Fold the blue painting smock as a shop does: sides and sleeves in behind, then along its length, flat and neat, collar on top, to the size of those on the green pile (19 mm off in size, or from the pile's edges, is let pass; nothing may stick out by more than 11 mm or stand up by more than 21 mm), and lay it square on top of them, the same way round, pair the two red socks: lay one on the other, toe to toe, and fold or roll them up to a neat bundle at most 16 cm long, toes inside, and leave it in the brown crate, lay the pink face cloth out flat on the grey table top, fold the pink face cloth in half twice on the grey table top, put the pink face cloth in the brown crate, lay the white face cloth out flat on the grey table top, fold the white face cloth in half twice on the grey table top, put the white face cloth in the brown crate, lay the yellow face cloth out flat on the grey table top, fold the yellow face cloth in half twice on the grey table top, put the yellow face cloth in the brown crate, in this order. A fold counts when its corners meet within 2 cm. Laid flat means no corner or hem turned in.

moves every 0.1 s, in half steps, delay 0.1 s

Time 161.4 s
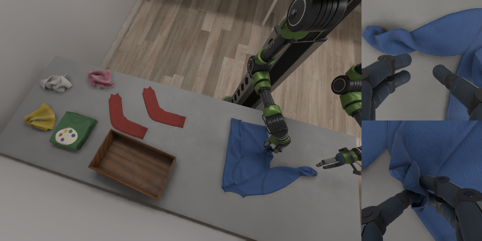C570 R625739291498597476413510547000t500491645i512505647m488506647e607691398 L686726268465591477407463498025t500522646i512480647m488479647e719691367

R467496527495534491500
R463506526494536489500
R461514526494536489500
R459516525494538489500
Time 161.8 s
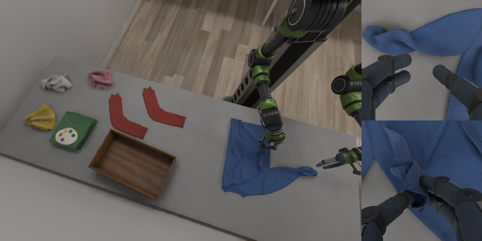C570 R619739295498596473426516565000t500491645i512505647m488506647e609689407 L686726268465591477407463498025t500522646i512480647m488479647e719691367

R459516525494538487500
R461514526494536487500
R466512522496532489500
R477508514497522493500
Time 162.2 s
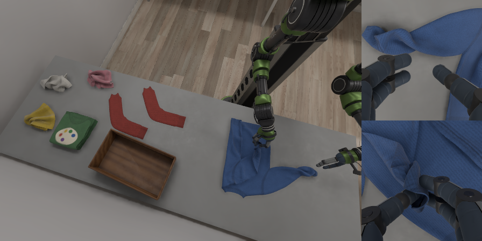C570 R611742300500595470446525580000t500491645i512505647m488506647e613686416 L686726268465591477407463498025t500522646i512480647m488479647e719691367

hold
hold
hold
hold
hold
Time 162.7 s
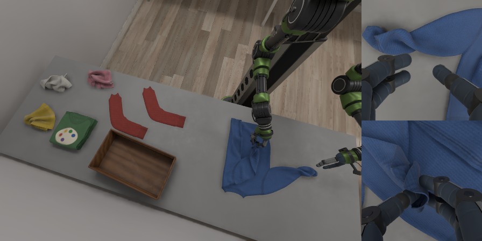C570 R610742300499595470450526583000t500491645i512505647m488506647e614685417 L686726268465591477407463498025t500522646i512480647m488479647e719691367

R504498503 L504498503 B500500499
R506498501500498500500 L507498505500498500500 B500500497
R508498499 L511498506 B500500495
R513500496500496500500 L515500507500496500500 B501500493
R515500494500496500500 L521500506500496500500 B501499491
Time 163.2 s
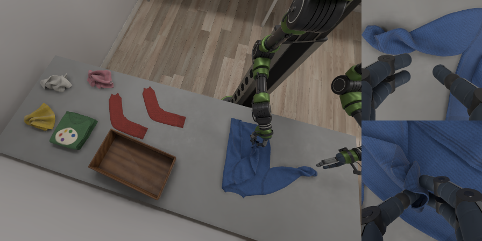C570 R610742301499595470450526583000t500491645i512505647m488506647e613685417 L685726268465591477407463498025t500522646i512480647m488479647e719691367

R519500493500496500500 L525500506500494500500 B501499490
R521498494500494500500 L529498509500494500500 B501499488
R525498494500494500500 L531498511500494500500 B501499486
R528498493500492500500 L536498512500494500500 B501499485
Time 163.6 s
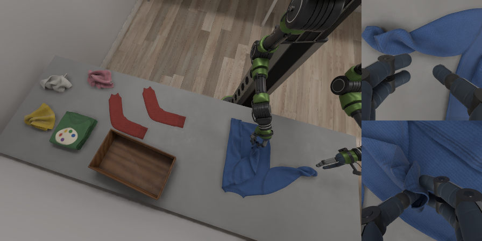C570 R609742300499595470450525583000t500491645i512505647m488506647e611686417 L685726268464591477407463498025t500522646i512480647m488479647e718691367

R530500491500492500500 L540498513500492500500 B501499483
R534500490500492500500 L544498514500492500500 B501499482
R537500488498492500500 L547498512500490500500 B501499481
R539498488498490498500 L548500514500490500500 B502499480
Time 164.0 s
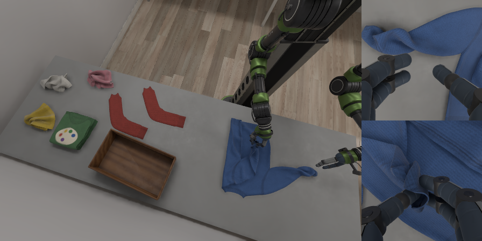C570 R609743301499595470450525583000t500491645i512505647m488506647e608687418 L685726268464591477407463499025t500522646i512480647m488479647e717692366

R539498488500490498500 L550500515500490500500 B502499479
R541498487500488500500 L552500515500490498500 B502499478
R543498487500488500500 L554500517500488498500 B501499477
R545498487500488500500 L556498518500488498500 B501498476
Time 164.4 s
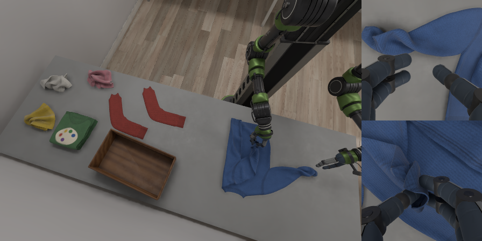C570 R609742300499595470450525583000t500491645i512505647m488506647e606688418 L685726267464591477407463499025t500522646i512480647m488479647e715692366

R545498487500488500500 L558498518500488500500 B502498476
R545498485498488498500 L558498518498488500500 B502499476
R545500483498488498500 L558500516500488500500 B502499476
R545500485500488500500 L560500516500488500500 B502499476
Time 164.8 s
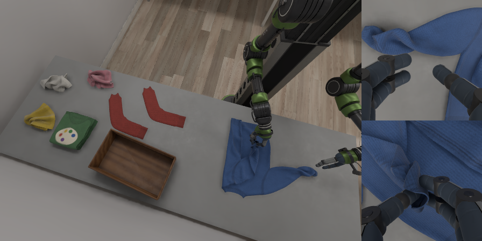C570 R609742301499595470450526583000t500491645i512505647m488506647e602689418 L685726268464591477407463499025t500522646i512480647m488479647e712693366

R545500487500490500500 L558498518500488500500 B502499477
R543498485500490500500 L556500518500488500500 B501498477
R543498487500488498500 L556498518500490498500 B501498477
R543498487500488498500 L554498517500490498500 B502499478
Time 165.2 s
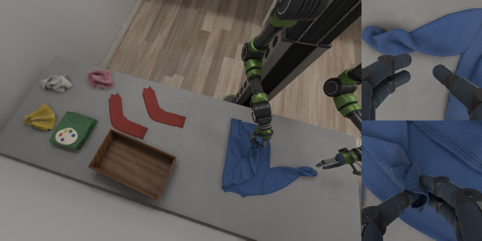C570 R609743300499595470450525583000t500491645i512505647m488506647e600690418 L685726268464590477407463498025t500522646i512480647m488479647e709693366

R541498487498490500500 L552498515500490498500 B502499479
R541498487500490500500 L551500513500490500500 B502499479
R539498488500490500500 L548500514500490500500 B501499480
R534498490500490498500 L544500516500490500500 B501499482
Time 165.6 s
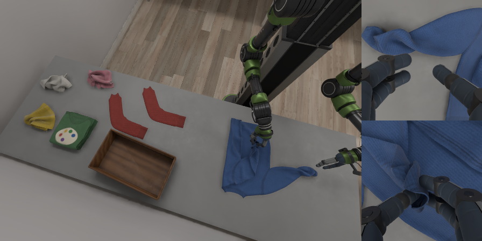C570 R610742300499595470450525583000t500491645i512505647m488506647e599691418 L685726267464591477407463499025t500522646i512480647m488479647e705693365

R532498491498492500500 L542498515500490500500 B501499483
R530500493498492500500 L538498513500492500500 B501499485
R528500493500494500500 L535498510500494500500 B501499486
R524500492500494500500 L531500509500494498500 B501499488
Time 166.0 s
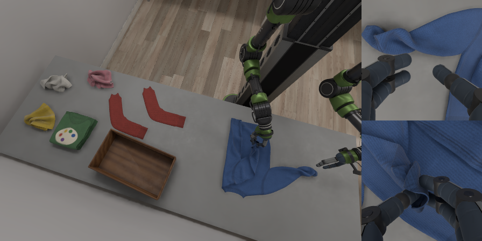C570 R610742301499595470450526582000t500491645i512505647m488506647e598691418 L686726268464590477407463498025t500522646i512480647m488479647e702693364

R519498493500494500500 L527500509500494498500 B501499489
R517498495 L523500508 B501500491
R514498498500496498500 L517498507500496500500 B501500493
R513498498 L513498504 B500500495
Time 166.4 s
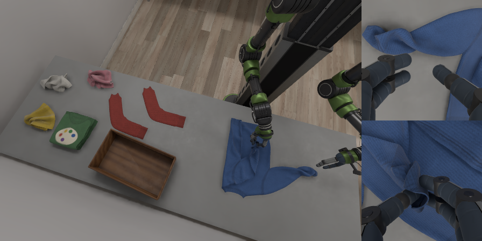C570 R610742300499595470450526583000t500491645i512505647m488506647e598692418 L686727268465591477407463498025t500522646i512480647m488479647e701693364

L510498504 B500500496
R504498501 L506498503
R502500502
hold
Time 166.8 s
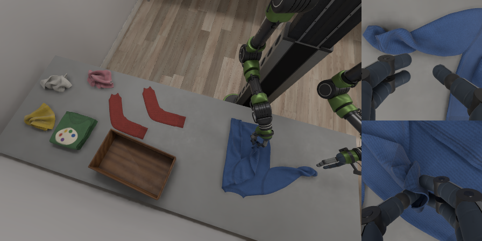C570 R610742300500595470450526583000t500491645i512505647m488506647e598692418 L686726268465591477407463498025t500522646i512480647m488479647e700693364

hold
hold
R492502511498506498500
R484506522498510498500
R477508528499514496500
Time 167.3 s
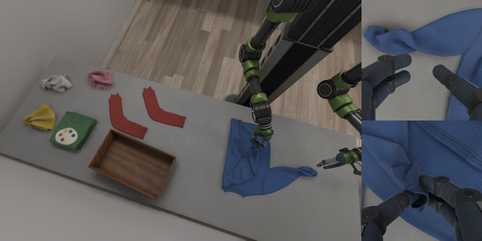C570 R610743301500595470451526583000t500491645i512505647m488506647e598692418 L686726268465591477407463498025t500522646i512480647m488479647e700693364

R477508528499516496500
R477508528499516496500
R477510528499516496500
R479512527496514497500
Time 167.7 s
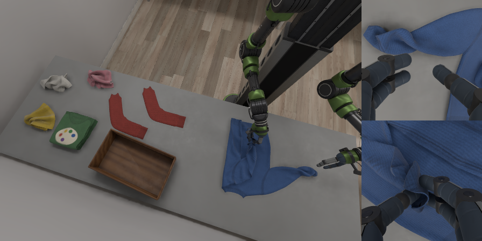C570 R606744306499595469460528587000t500491645i512505647m488506647e598690424 L686726268465591477407463498025t500522646i512480647m488479647e700693364

R482516523496512497500
R484518522494510497500
R484520522494510497500
R486520522494512497500
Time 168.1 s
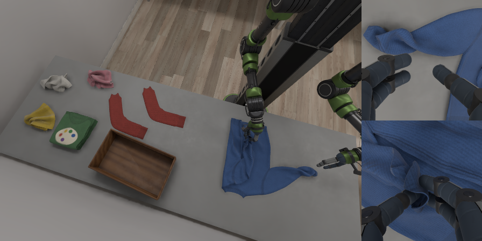C570 R602747310499594467467531589000t500491645i512505647m488506647e599689429 L686726268465591477407463498025t500522646i512480647m488479647e700693364

R486520522494512497500
R486520520492510497500
R487518518492510497500
R489512514
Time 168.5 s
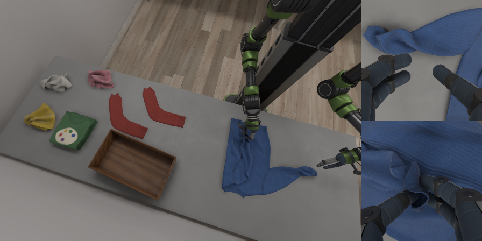C570 R600751313499593464474535590000t500491645i512505647m488506647e600688433 L686726268465591477407463498025t500522646i512480647m488479647e700693364

hold
hold
hold
R500502502504500499500t500525486m500479489
R499504504508500499500t500514491i500490493m500490493
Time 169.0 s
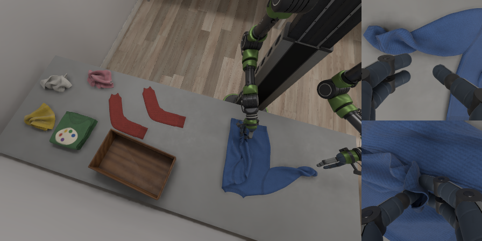C570 R599752314499593462476536590000t500491645i512505647m488506647e601687435 L686726268465591477407463498025t500522646i512480647m488479647e700693364

R499506506510500500500t500492499i500512499m500511499
R499506508510500500500t500477500i500522499m500519499
R499502508508500499500t500473502i500523500m500527500
R499500508t500478501i500523500m500522500
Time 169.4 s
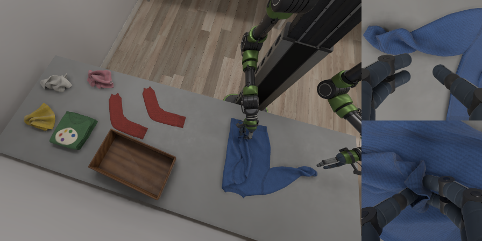C570 R598753315499595467476531592011t500485644i512513646m488513646e601687433 L686726268465591477407463498025t500522646i512480647m488479647e700693364

R499498508t500491500i500513500m500512500
R501498508502500500500t500498500i500506500
R501498508t500501500
R501498508502500500500
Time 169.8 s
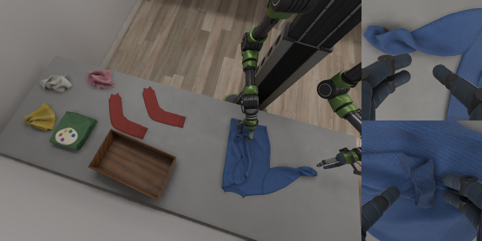C570 R598753316499595470476529593051t500465645i512533646m488533646e601687434 L686726268465591477407463498025t500522646i512480647m488479647e700693364

R498498510
R498498510
R498498510502500500500
R499500508
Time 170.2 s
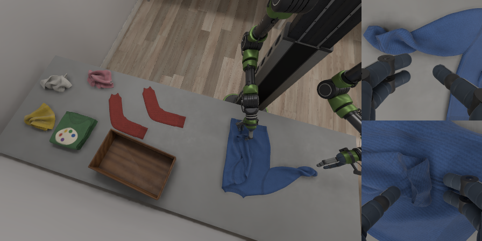C570 R598753318499596471476528593051t500465645i512533646m488533646e601687435 L686726268465591477407463498025t500522646i512480647m488479647e700693364

R499500508
R501498508502500498500
R500498510
R500498510
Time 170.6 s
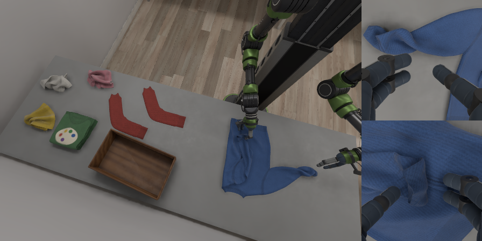C570 R598753319499596472476527593051t500465645i512533646m488533646e601687435 L686726268465591477407463498025t500522646i512480647m488479647e700693364

R498498510502500500500
R499498508
R499498508
R501498508502500500500
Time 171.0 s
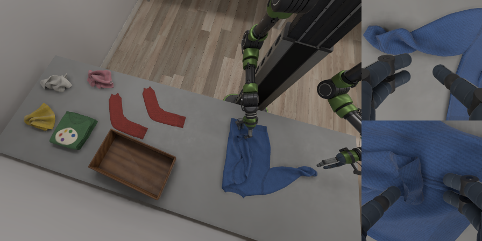C570 R598753320499596473476526594051t500465645i512533646m488533646e602686436 L686726268465591477407463498025t500522646i512480647m488479647e700693364

R501498508
R501498508
hold
R499500504
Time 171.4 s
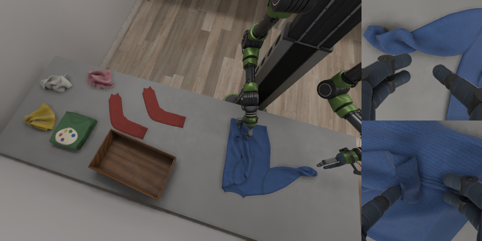C570 R598753322499596474476525594051t500465645i512533646m488533646e602686437 L686726268465591477407463498025t500522646i512480647m488479647e700693364

hold
hold
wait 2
R498504500508500499500
R494508497514500498500
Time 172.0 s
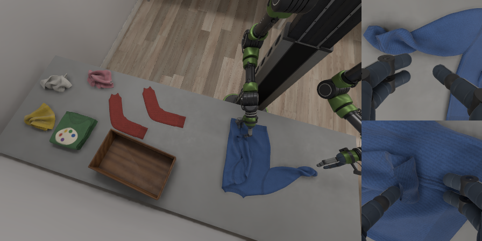C570 R598753322499597474476525594051t500465645i512533646m488533646e602686437 L686726268465591477407463498025t500522646i512480647m488479647e700693364

R493510495518500499500
R492510497518500499500
R493506503516500501500
R496502510514502500500
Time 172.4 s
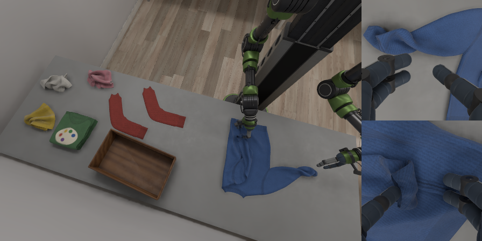C570 R597755321500599485476515596051t500465645i512533646m488533646e602688432 L686726268465591477407463498025t500522646i512480647m488479647e700693364

R497498516512500500500
R499498516510500500500
R499498518510500500500
R499498516512500500500
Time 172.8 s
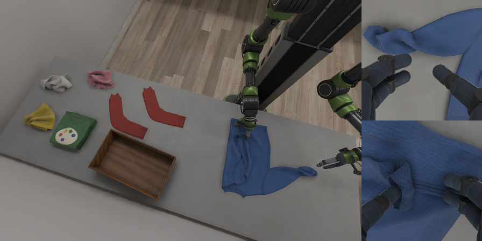C570 R596755324500600492476508597051t500465645i512533646m488533646e602689430 L686726268465591477407463498025t500522646i512480647m488479647e700693364

R499498516512500500500
R499498516512500500500
R501500520510500500500
R501500520510500500500
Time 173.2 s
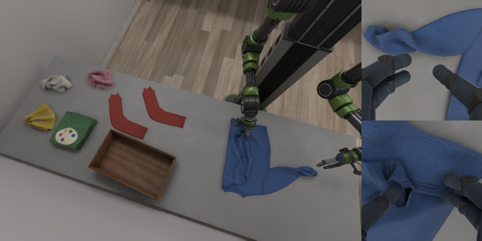C570 R596755327500600500476500597051t500465645i512533646m488533646e602689429 L686726268465591477407463498025t500522646i512480647m488479647e700693364

R500500522510500500500
R500500522512500500500
R501500520512500500500
R501500520513500498500
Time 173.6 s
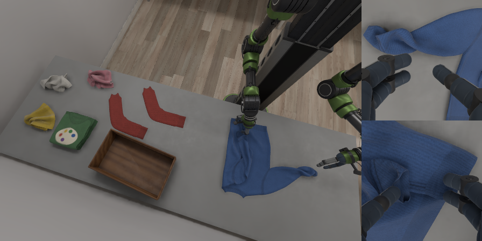C570 R596755330500600506477494597051t500465645i512533646m488533646e602689429 L686726268465591477407463498025t500522646i512480647m488479647e700693364

R501500520511500498500
R503500521510500500500
R502500523508500499500
R502500523506500501500
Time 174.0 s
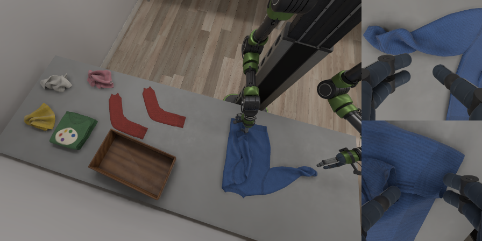C570 R596755334500599513476488596051t500465645i512533646m488533646e602689429 L686726268465591477407463498025t500522646i512480647m488479647e700693364

R502500523504500501500
R502500523504500501500
R503500521504500499500
R503498521
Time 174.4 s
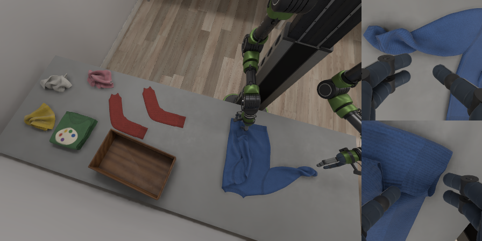C570 R596755338500599516477485596051t500465645i512533646m488533646e602688431 L686726268465591477407463498025t500522646i512480647m488479647e700693364

R503488519502500500500
R501476516
R502466513
R500466510
